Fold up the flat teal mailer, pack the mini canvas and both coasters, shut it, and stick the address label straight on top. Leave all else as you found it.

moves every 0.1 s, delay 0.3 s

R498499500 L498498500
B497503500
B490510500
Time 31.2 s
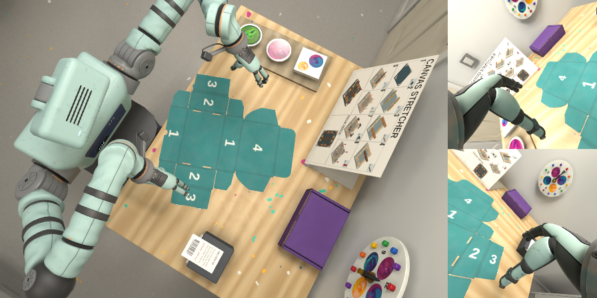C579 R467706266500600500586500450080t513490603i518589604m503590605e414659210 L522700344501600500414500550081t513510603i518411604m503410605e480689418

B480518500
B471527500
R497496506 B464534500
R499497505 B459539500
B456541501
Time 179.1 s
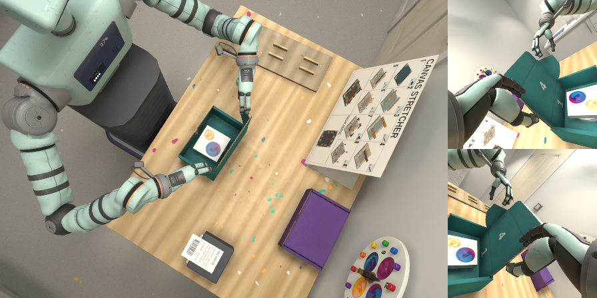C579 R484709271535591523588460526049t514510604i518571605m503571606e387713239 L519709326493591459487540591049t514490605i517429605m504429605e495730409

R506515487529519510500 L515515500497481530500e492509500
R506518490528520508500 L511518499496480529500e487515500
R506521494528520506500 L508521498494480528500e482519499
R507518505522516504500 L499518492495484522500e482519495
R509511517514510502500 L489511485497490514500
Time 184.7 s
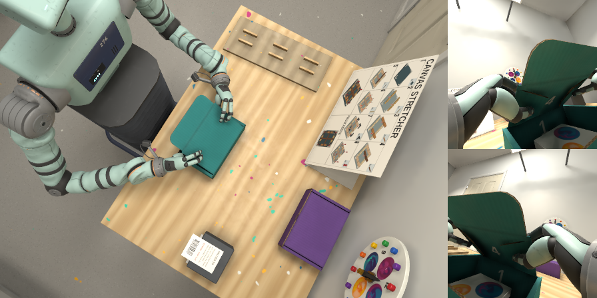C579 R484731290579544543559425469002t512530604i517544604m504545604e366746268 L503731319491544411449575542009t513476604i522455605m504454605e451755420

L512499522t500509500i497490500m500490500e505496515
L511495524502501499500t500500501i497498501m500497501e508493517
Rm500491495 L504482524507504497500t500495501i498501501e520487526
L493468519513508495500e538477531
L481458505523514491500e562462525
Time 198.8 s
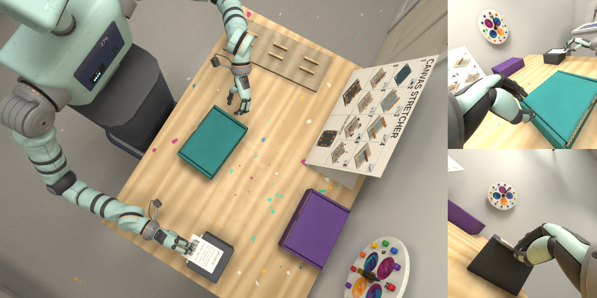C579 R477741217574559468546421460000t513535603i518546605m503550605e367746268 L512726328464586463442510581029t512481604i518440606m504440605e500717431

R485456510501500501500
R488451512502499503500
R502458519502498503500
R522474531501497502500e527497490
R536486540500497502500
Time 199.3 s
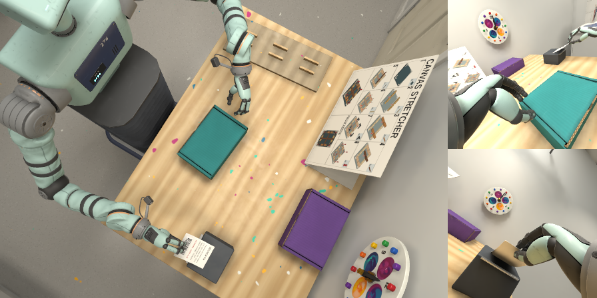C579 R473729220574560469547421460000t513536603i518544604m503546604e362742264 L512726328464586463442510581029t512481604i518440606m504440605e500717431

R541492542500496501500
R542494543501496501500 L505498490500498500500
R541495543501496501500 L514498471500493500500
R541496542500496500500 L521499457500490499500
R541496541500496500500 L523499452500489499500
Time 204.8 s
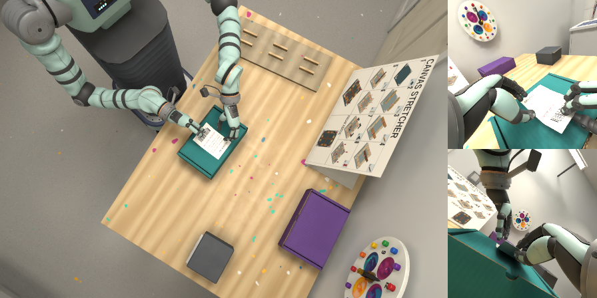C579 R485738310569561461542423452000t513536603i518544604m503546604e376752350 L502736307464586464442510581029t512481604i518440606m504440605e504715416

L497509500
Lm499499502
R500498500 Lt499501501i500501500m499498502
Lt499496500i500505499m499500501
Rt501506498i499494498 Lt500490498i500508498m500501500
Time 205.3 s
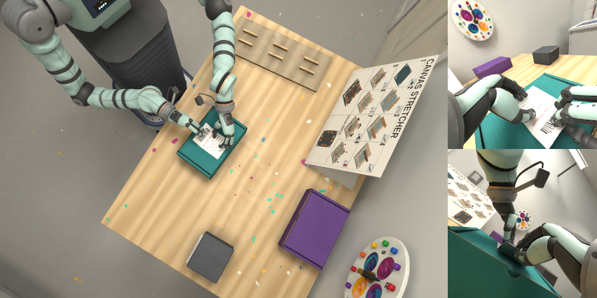C579 R485738310569561461542423452000t512535603i518543604m503546604e375752350 L499739303465586463442511581028t514480604i518440606m504440604e500715412

R500497500t500502499i500498499m500499499 Lt500490498m500502500
Rt500499500i500501500m500501500 Lt499494499i500502499m500502501
R498496501t500499500i500502500m500502500 Lt499501500i500498500m499501502
R497495501t500498500i500503500m500503500 Lt499504501i500496501m499500503
R496495502t500499499i500503500m500503500 Lt498505501m499499503
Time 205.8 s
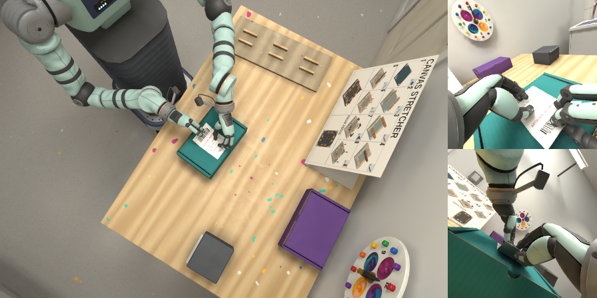C579 R485738310569561461542423452000t512535603i518543604m503546603e375752350 L499740302465586463442511581016t515472603i518447604m504441602e499715411

R495495503t501495500i500507501m500506501 Lt498506502i500497501
R493495505t501488500i500513501m500512502
R492496506t501485499i500514501m500512501 Lt498505501
R491497507t502486499 Lt498504501i500499500
R490497508t502490499
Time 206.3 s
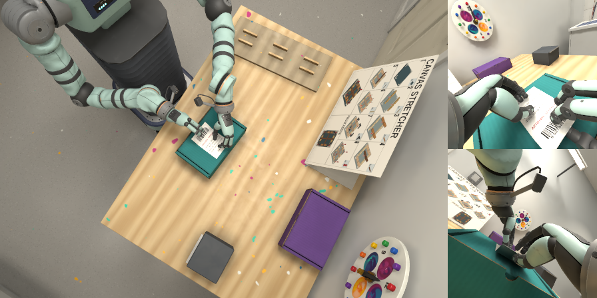C579 R484737311569561461542423452008t511528604i518548604m503550604e375752350 L499740302465586463442512581018t514474603i518443605m504444602e499715411

R488497510500500500500t502493499 Lt496501500i500499500
R487497510t501497500
R493499505t500503501
Rt499505501
Rt499505501
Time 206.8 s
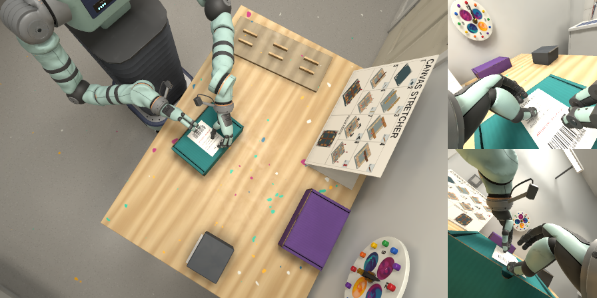C579 R478736315569561461542422453038t513511603i518562605m503562605e371753352 L498740303465586463442511581024t517480604i518442605m504446602e499715411

hold
hold
R500499500t500501500
hold
R501499500
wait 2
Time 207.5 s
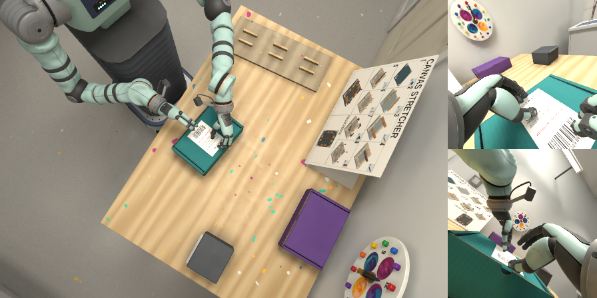C579 R477736316569561461542422453033t513516605i518562605m503562605e369754353 L498740302465586463442511581024t517480604i518441605m504446602e499715411

hold
R485491496502501503500t500494500i499506500m500506501e488496489 L501497502
R468482492504501506500t500489500i499512500m500511501 L498488504
R462479491505501508500t500484500i500516500m500516500 L487487510500502500500
R461478491505500508500t500482500i500517500m500517500 L477493517500503500500t499501500i500499500
R463476488506500509500i500512500 L474499520500503500500
R467474482507500510500e487481466 L478503518500503500500
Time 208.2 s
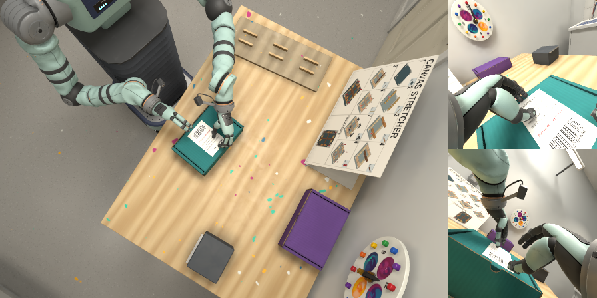C579 R471732314566565463544426450042t513512605i518567606m503567606e364752349 L499738303465586464442510581026t513480604i518441605m503442605e500715412

R472474474507499511500 L488510511
R477475472508498511500 L495514504500501500500
R486483483 L498509501497500498500
R495493495502500502500 L498505502494500496500
L498505503493500496500t499501501m500498502
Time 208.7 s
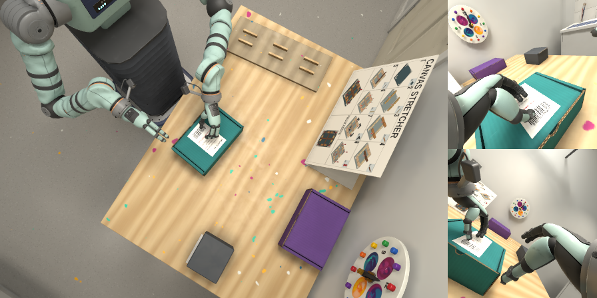C579 R452720305554580472557441442078t513494605i518585606m503584606e355743334 L488739311463586465446511583027t513481604i518440605m503441605e500721418

L498505501493500496500
L499505500496500497500t498504501
R500500500 L499505499t497505501m500501500
Lt496506501
Lt495507501
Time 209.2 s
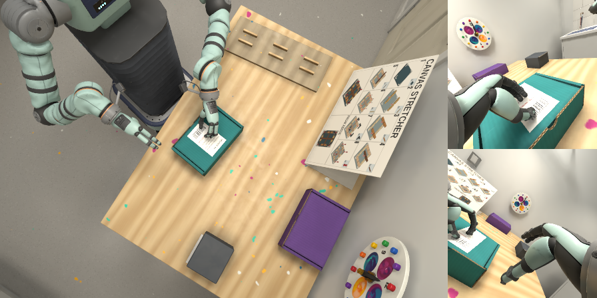C579 R448716300549584476561448440078t513494605i518585606m503584606e354738327 L487740312468584457447521582025t515478604i518440605m503440605e499726422

Lt494508501
Lt493509501
Lt493510501
L500502500t492513501i500497500m500497499
L502490503t492520500i500492500m500492499
L505476509501500500500t492529499i500487500m500487500
L514470523502500501500t497525497i500484500m500483500
L522471535503500502500t503514499i500482500m500482500
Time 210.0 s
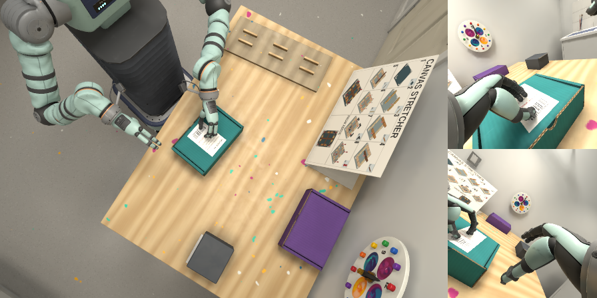C579 R448716300549584476560448440078t513494605i518585606m503584606e354738327 L487740312469584456447524582026t515478604i518440605m504440605e499726422

L526474541504500503500t505504501i500488500e528485528
L527475542505501503500e528482530
L527475541505501504500t502498501
L525477537505500504500
L515485523
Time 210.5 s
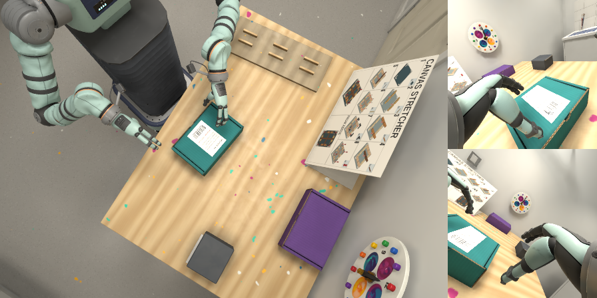C579 R448716300549584476560448440078t513494605i518585606m503584606e354738327 L496727325467585459446518582079t511509603i518417605m503417605e509721431

L505494509
L500498502
hold
hold
hold
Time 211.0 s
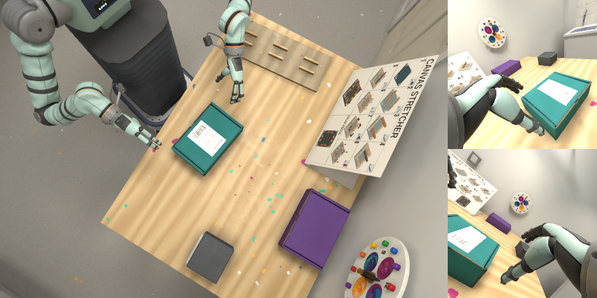C579 R448716300549584476560448440078t513494605i518585606m503584606e354738327 L505719340463586465446511583079t513507604i518416605m503415605e518714443

hold
hold
hold
hold
hold
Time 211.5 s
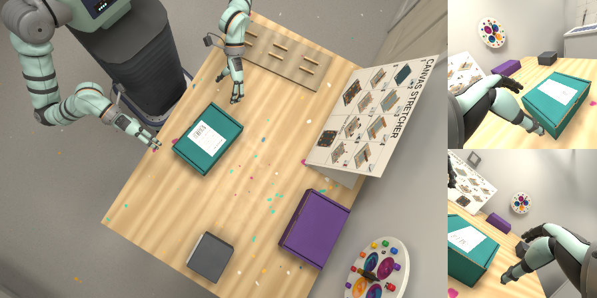C579 R448716300549584476560448440078t513494605i518585606m503584606e354738327 L506719340463586465446511583079t513507604i518416605m503415605e518714443

hold
hold
hold
hold
hold
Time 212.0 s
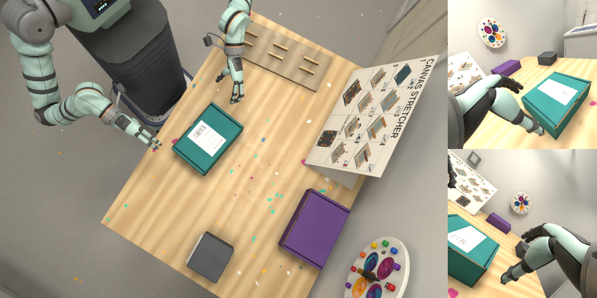C579 R448716300549584476560448440078t513494605i518585606m503584606e354738327 L506719340463586465446511583079t513507604i518416605m503415605e518714443

done
